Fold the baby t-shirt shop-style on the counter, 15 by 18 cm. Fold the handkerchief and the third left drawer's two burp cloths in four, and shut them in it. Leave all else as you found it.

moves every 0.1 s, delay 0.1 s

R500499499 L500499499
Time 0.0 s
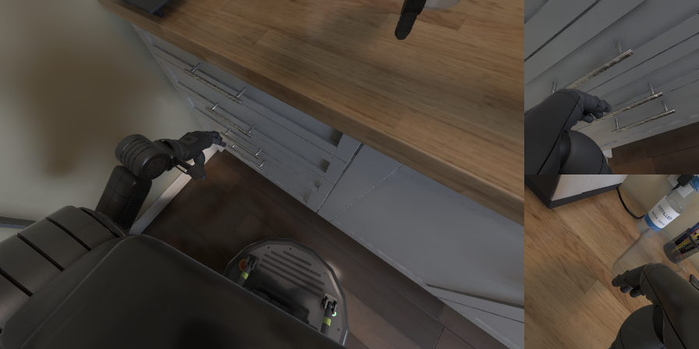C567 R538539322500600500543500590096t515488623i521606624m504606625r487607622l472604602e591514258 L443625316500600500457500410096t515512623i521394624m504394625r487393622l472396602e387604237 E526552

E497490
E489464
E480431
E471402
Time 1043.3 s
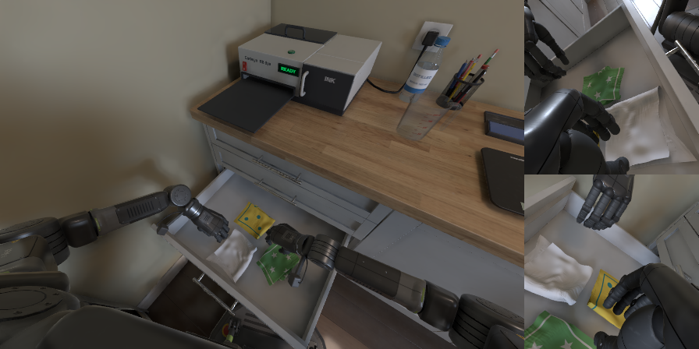C551 R506675310486598511425482563029t515525624i521569625m504569625r487569622l472571609e595612249 L446677324498600502409497540029t515475624i521432626m504432625r487431621l473429609e384592283 E514546

L471501529499496499500
L474500527499497499500
L476500524500497499500
L481500519
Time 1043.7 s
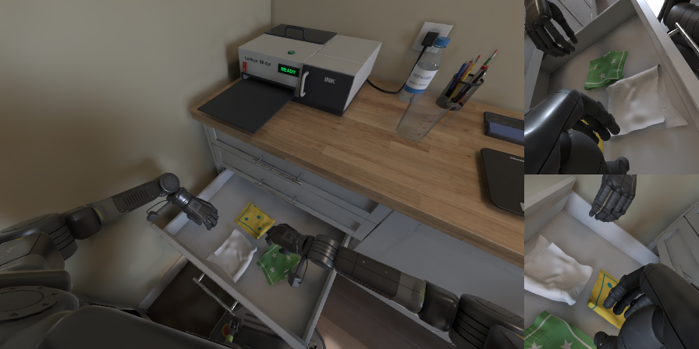C551 R506675310486598511425482563029t515525624i521569625m504569625r487569622l472571609e595612249 L435677335500600500407500536029t515475624i521432626m504432625r487431621l473429609e386593285 E514546

L486500514500498500500
L493499508
hold
hold
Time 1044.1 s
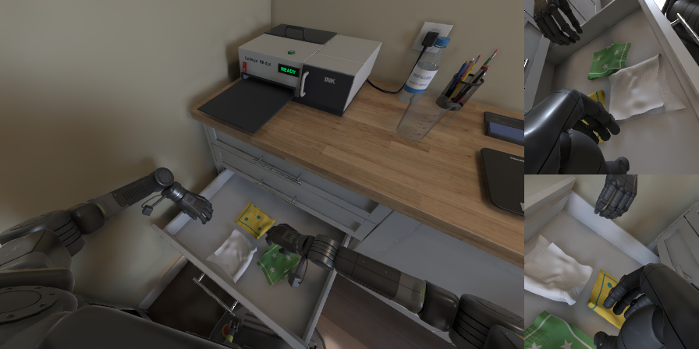C551 R506675310486598511425482563029t515525624i521569625m504569625r487569622l472571609e595612249 L431677339500600500406500534029t515475624i521432626m504432625r487431621l473429609e387594287 E514546

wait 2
L502501496500501500500i500499500m500499500l500499500
L505503492500503500500
L509506487500504500500
L511509485500505500500
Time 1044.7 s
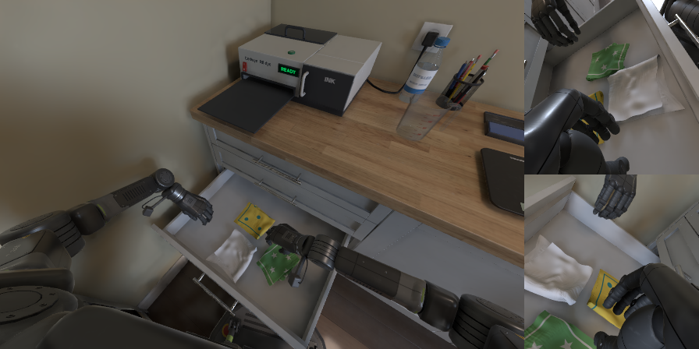C551 R506675310486598511425482563029t515525624i521569625m504569625r487569622l472571609e595612249 L432679337500600500407500537029t515475624i521431626m504431625r487431621l473429609e387594286 E514546

L513512482500506500500
L513514481500507500500
L513515480500508500500
L512517482500508500500
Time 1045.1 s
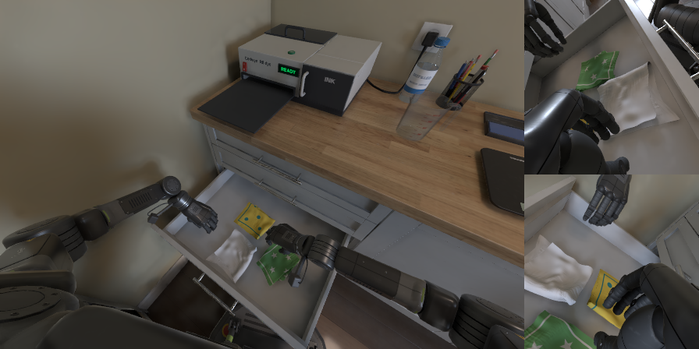C551 R506675310486598511425482563029t515525624i521569625m504569625r487569622l472571609e595612249 L437684330500600500410500545029t515475624i521431626m504431625r487431621l473429609e389597285 E514546

L512518482500508500500
L511520483500507500500e508509501
L510520483500507500500
L510521485500506500500
